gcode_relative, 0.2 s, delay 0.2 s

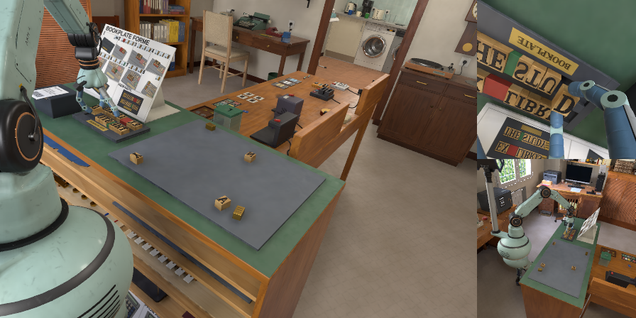R 371 -449 919, 0 -10 -100, 100 -2 0, 93, tips 0 -111 126, 24 12 147, -22 13 147. Base. Camera -586 164 1412, 43 -74 -51, -81 -57 14

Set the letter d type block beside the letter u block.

G91 G1 X0.3 Y0.9 Z-7.2 A0.0 B0.0 C0.0 S78.2
